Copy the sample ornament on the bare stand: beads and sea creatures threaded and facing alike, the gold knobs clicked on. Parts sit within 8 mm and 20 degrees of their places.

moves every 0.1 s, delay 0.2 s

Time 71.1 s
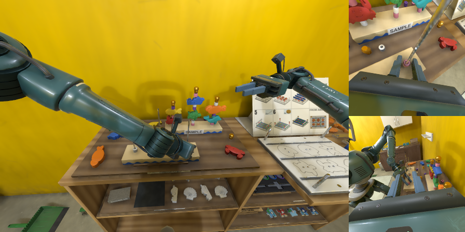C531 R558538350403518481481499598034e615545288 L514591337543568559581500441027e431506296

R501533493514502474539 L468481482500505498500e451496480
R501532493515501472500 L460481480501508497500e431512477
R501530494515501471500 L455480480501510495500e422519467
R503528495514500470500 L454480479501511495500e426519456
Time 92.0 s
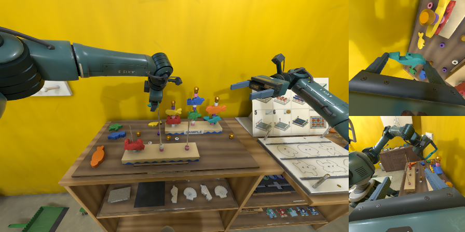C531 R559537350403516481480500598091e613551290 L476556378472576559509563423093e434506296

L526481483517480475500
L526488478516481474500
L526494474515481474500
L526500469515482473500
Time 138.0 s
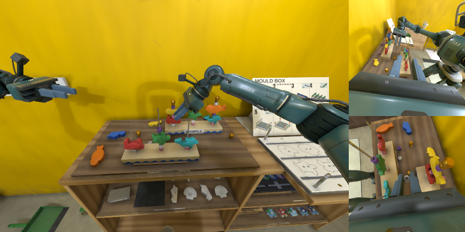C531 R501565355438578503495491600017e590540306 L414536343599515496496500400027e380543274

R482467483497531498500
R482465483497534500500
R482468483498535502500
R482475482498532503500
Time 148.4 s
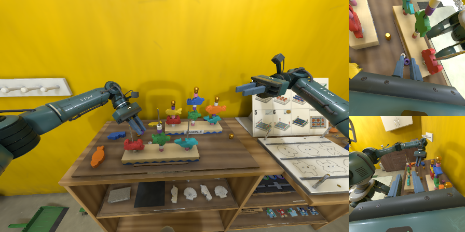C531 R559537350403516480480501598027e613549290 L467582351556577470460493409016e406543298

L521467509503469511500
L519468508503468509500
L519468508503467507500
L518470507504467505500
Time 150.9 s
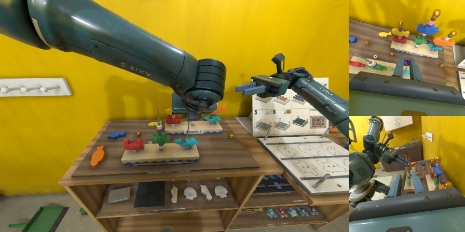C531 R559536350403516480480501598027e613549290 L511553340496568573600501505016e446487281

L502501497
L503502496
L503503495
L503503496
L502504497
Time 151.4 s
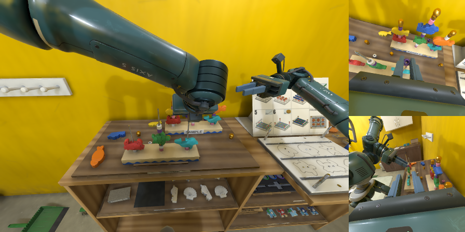C531 R559536350403516480480501598027e613549290 L512553339496568573600500506016e446487281

L501505498
L501506499
L501507499e504499499
L500507500
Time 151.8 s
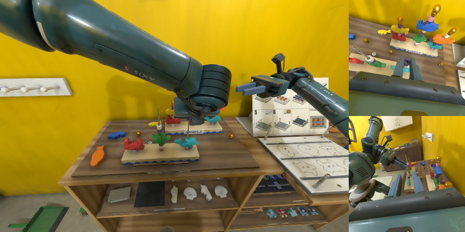C531 R559536350403516480480501598027e613549290 L513555338496568573600500506016e447487281

L500506500
L500505500
L500503500
hold
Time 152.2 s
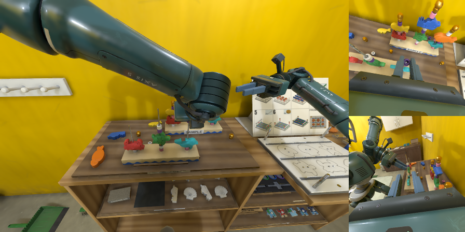C531 R559536350403516480480501598027e613549290 L513557338496568573600500506016e449488281

hold
L500508500
L500518500
L500527501
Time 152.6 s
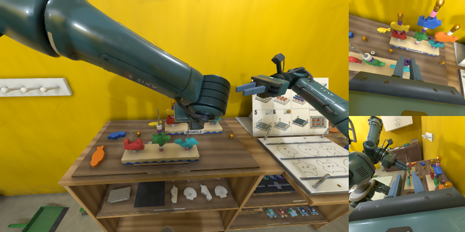C531 R559536350403516480480501598027e613549290 L513558338496568573600500506016e449488282

L500531501
L500531500
L500527500
L500519500
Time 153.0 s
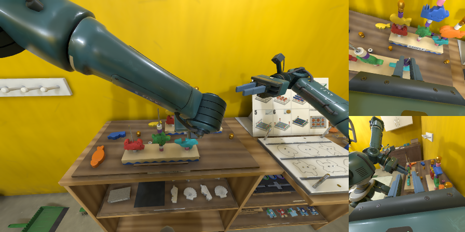C531 R559536350403516480480501598027e613549290 L513568338496568573600500506016e452491285

L500512500500499500511e507503502
L500506500
L500501500500500500500
hold
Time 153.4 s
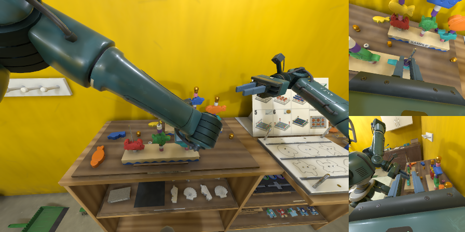C531 R559536350403516480480501598027e613549290 L513577338496568573600500506019e455495287

hold
hold
L500494494
L500487488500500500540
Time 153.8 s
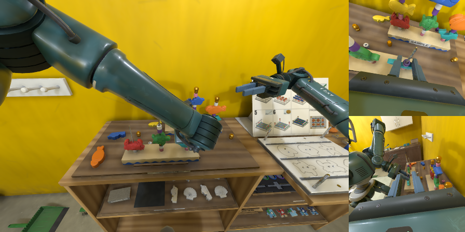C531 R559537350403516480480501598027e613549290 L513577338496568573600500506027e455495287

L501479484500500499540
L501473486499499498540
L501464490498497494540
L500456496497494490540e476486487
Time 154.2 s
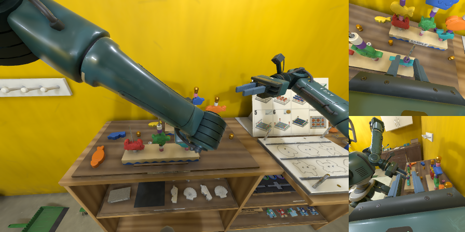C531 R559537350403516480480501598027e613549290 L513572334496568573600499506040e454492285

L495451499495491485540e469487487
L489452499494489482540
L475461500492487479534
L461474501490485477500
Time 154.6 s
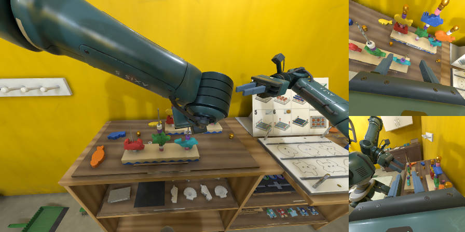C531 R559536350403516480480501598027e613549290 L513555331500572570598486515076e444486280

L452488502490484477500
L449497502490484479500
L448502502489484480500
L447502501488484481500e444523483
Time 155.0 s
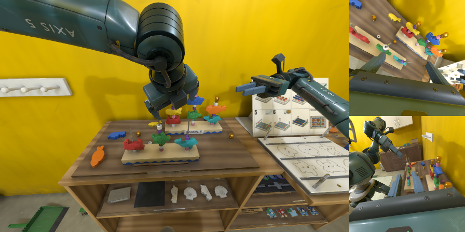C531 R559536350403516480480501598027e613549290 L498543332511578561583459537110e421487276

L447501501487484481500e449524479
L448501501487483482500
L448503502485482482500
L448507502484481482500
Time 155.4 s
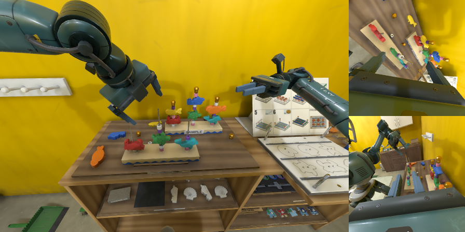C531 R559536350403516480480501598027e613549290 L479543332519583553562448559110e397497269

L450515501483481483500
L454523501483481484500
L460532501483481485500
L465539501483482487500
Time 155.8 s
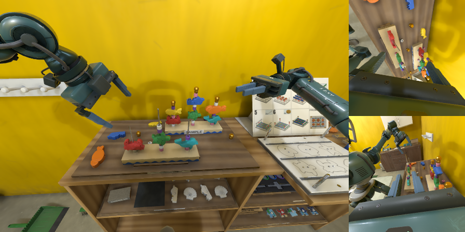C531 R559536350403516480480501598027e613549290 L454546332531587539524453585110e381510261

L469543500484484489500e488522490
L471545500485485490500
L472545501486487492500
L473545501487488493500
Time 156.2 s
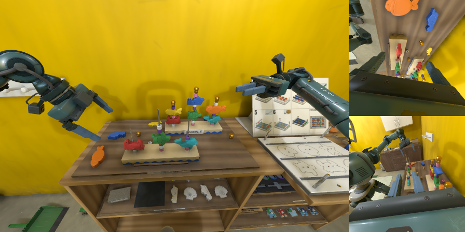C531 R559536350403516480480501598027e613549290 L439562332540587527493474596110e374522256

L475541500490490494500
L479534500492492496500
L484525501494495498500
L489517501496497499500
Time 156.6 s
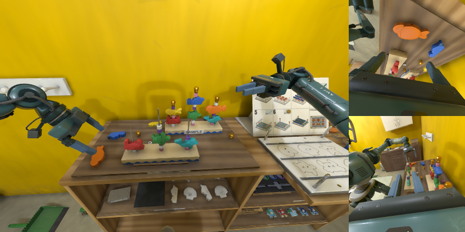C531 R559536350403516480480501598027e613549290 L427580332546587519473493596110e371530253

L494509500
hold
hold
hold
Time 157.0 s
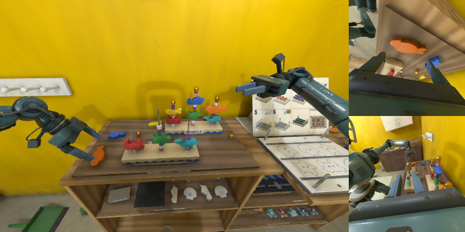C531 R559536350403516480480501598027e613549290 L422588332547587516468500595110e370533253

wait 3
L500507500
L500515499500499499500
L500521499
L500521500
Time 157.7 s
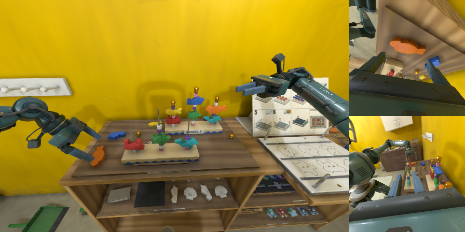C531 R559536350403516480480501598027e613549290 L422589333547587516468500595110e370533253

L500517500
L500512500
L500506500
L500503500
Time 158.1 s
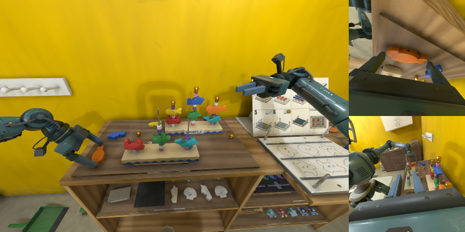C531 R559536350403516480480501598027e613549290 L422598332548586516468500595110e370535254

hold
hold
L500500500500500500497
hold
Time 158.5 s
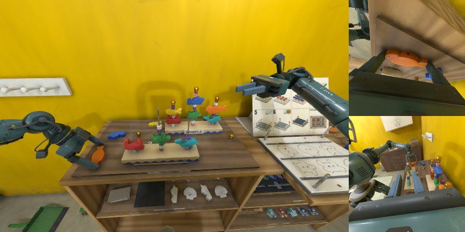C531 R559536350403516480480501598027e613549290 L422599332548586516468500595110e370536254

L500500500500500500497
hold
L500500500500500500497
hold
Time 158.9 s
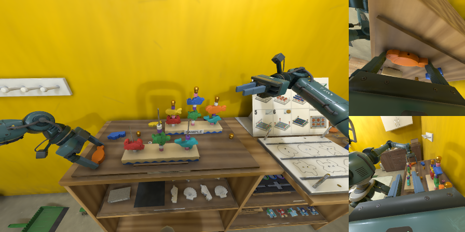C531 R559536350403516480480501598027e613549290 L422599332548586516468500595104e370536254

L500500500500500500497
hold
L500500500500500500497
L500500500500500500497
L500500500500500500497
hold
L500500500500500500497
L500498500
L500491500
L502483500501500500500
L506473500503502501500
L512465501506505503500
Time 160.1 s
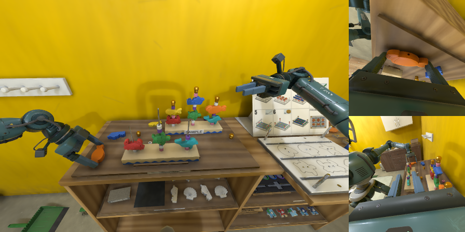C531 R559536350403516480480501598027e613549290 L422597332548586516467500595102e370535254

L517458501509507504500
L521454501512509505500
L522452502514510506500
L522452503515511507500
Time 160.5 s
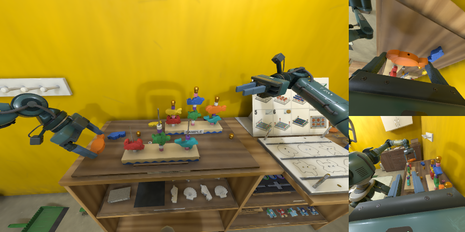C531 R559536350403516480480501598027e613549290 L426584333546587520473492596102e370532253

L522452502515513508500
L522451502516514510500
L522451502518514511500e509478506
L523452503519514512500e511475506
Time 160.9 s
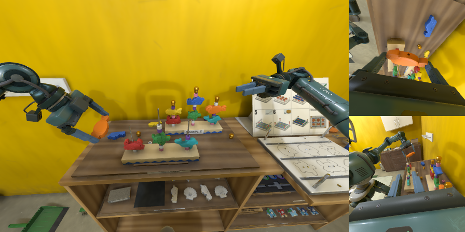C531 R559536350403516480480501598027e613549290 L437561334541585533494467594102e372526254

L527455503519515514500e514473508
L532460503519516517500
L539468503520517519500
L544476503520517520500
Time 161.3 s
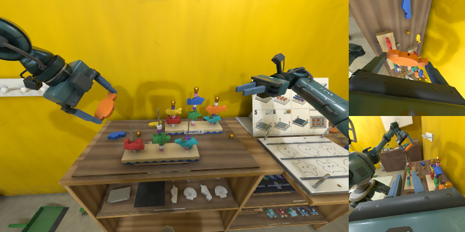C531 R559536350403516480480501598027e613549290 L448542335533582548522445580102e376516257

L548486503518515520500
L551493503517514520500e537468519
L552497503516513520500e543467519
L551498502515512521500e548470519
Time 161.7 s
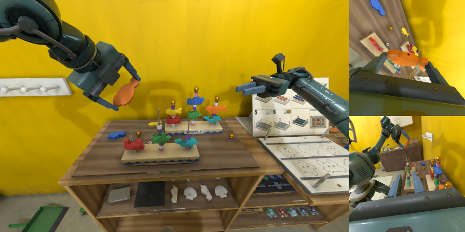C531 R559536350403516480480501598027e613549290 L467533336522575562556438555102e387504264

L551498502513511520500e552473518
L551499502512510520500e556476515
L551500503512510521500e560479512
L550503502511509521500e562484509
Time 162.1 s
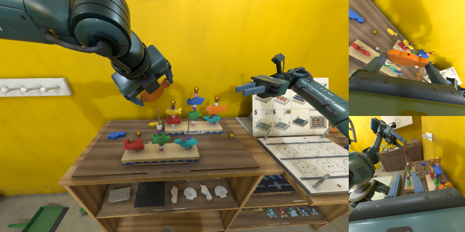C531 R559537350403516480480501598027e613549290 L488532338513566574581450531102e407491272

L545513502510509522500e561491508
L538525502510508522500e557497507
L525533502508506518500e545503507
L513533501506504512500e532505507
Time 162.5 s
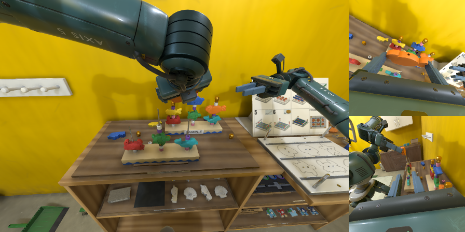C531 R559536350403516480480501598027e613549290 L508536338503557582596476513102e433484277

L504527500503503508500
L501519500502502505500
L500510500
hold
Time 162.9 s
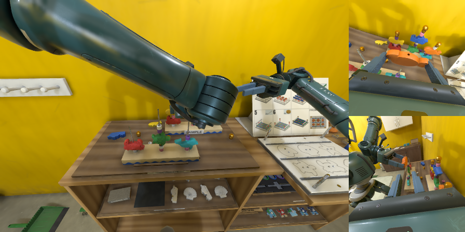C531 R559537350403516480480501598027e613549290 L514548339499550586599492506102e448486280

hold
hold
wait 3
L499501502500499500500
L499501503
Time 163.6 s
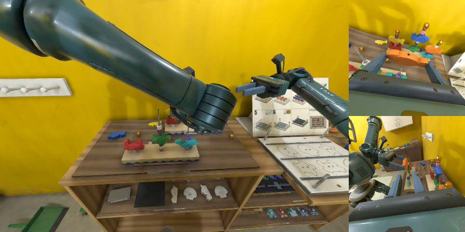C531 R559537350403516480480501598027e613549290 L514550339499550587600493506102e449487280

L499501502
L500500501500500499500
L500500500
hold
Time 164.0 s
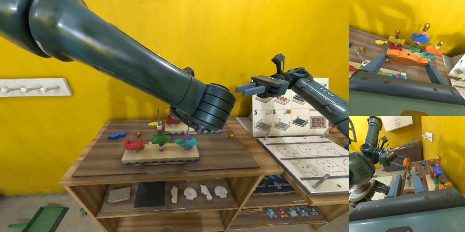C531 R559537350403516480480501598027e613549290 L513550340498550587600493506102e449487281

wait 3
L500500499
L500500497
L500501494499500501500
L500501494
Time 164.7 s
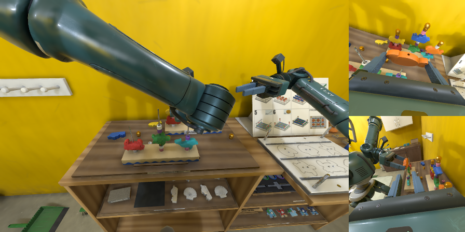C531 R559537350403516480480501598027e613549290 L513550340498550587599492507102e449487281

L500502494
L500502495
L500503495
L500504497
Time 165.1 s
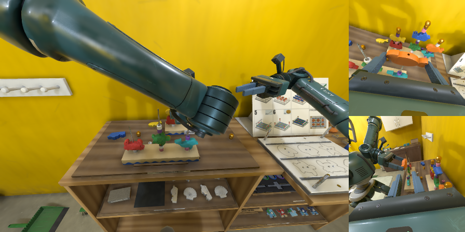C531 R559537350403516480480501598027e613549290 L514551337498551586600493507102e449487280

L500506499
L500506500499500500500
L500506500
L500506500
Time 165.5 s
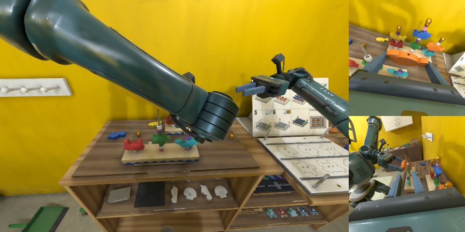C531 R559537350403516480480501598027e613549290 L514553336498551586600493507102e450487281

L500506500
L500504500
hold
hold
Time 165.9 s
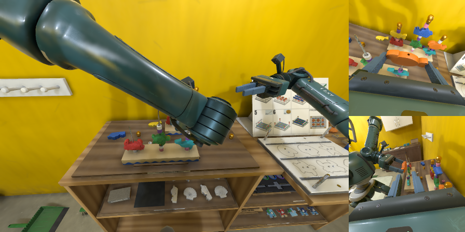C531 R559537350403516480480501598027e613549290 L514555336498552586600493507102e450488282

L500505500
L500510500
L500514500e506503502
L500514500
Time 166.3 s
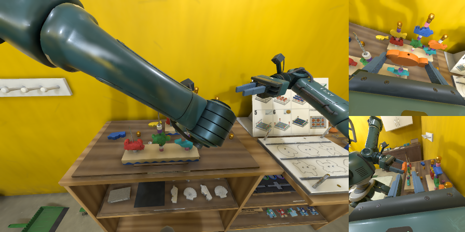C531 R559537350403516480480501598027e613549290 L514557336498552586600493507102e450488282

L500515499501500500500
L500516500
L500518500
L500518500500500499500
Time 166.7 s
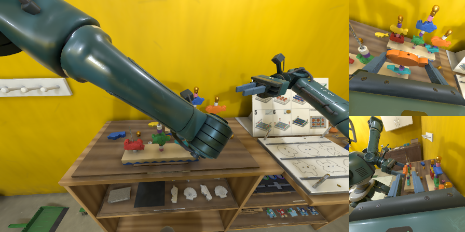C531 R559536350403516480480501598027e613549290 L514562336498551586600493507102e453490283

L500514500
L500510500500500500508
hold
hold
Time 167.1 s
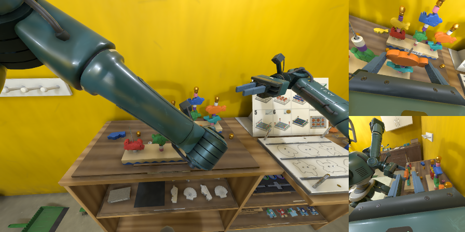C531 R559536350403516480480501598027e613549290 L514570336499551586599492507102e456494286

L500500500
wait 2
L500496492
L500490484500501500497e498490491
L500481480500501501500e495485486
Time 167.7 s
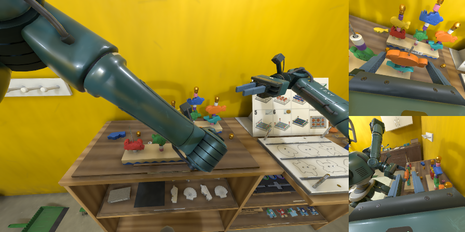C531 R559537350403516480480501598027e613549290 L514570336498551586599492507110e456494287

L500474481499502503497e492483484
L500463484498504507500e486480482
L500454488498505510497e481479479
L500448490498507512500e479481478
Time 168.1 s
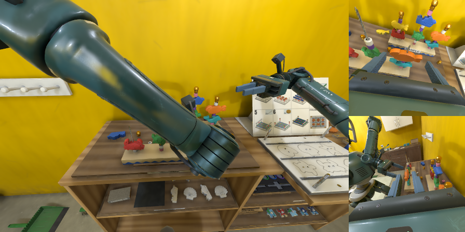C531 R559536350403516480480501598027e613549290 L514561328499552586600495504104e454489282

L500446490497508513497e479483479
L500445489497509515500
L500446490497510516496
L496447493496512519500
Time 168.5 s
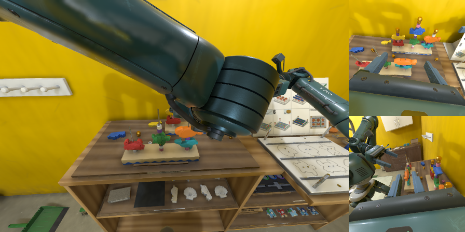C531 R559536350403516480480501598027e613549290 L514539323499555584599513493098e446481273

L489449497495514521500
L475458505495516524500
L463470514495518525500
L455484522494518524500
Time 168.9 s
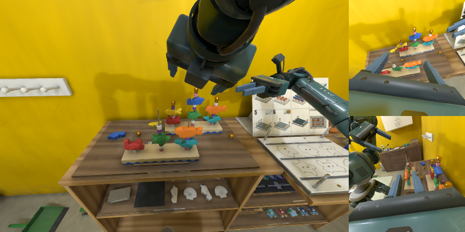C531 R559537350403516480480501598027e613549290 L511518321498560580589538474094e439477267

L452494526494517522500
L451500528495516521500e462515503
L451501527496516521500
L451501527495517521500
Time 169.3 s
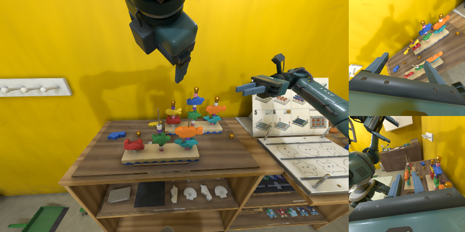C531 R559537350403516480480501598027e613549290 L492512330497565576563560450094e423481269

L451501527495518521500
L451501527494518520500
L451501527494519520500
L452500527495519520500e479515499
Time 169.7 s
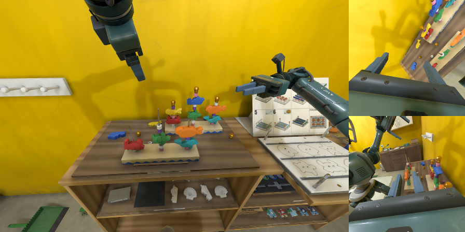C531 R559536350403516480480501598027e613549290 L471512341495570572528570434094e408488270

L451500527495519520500e483513499
L452500527494520519500e486513501
L451503527494520519500
L453509526494522520500
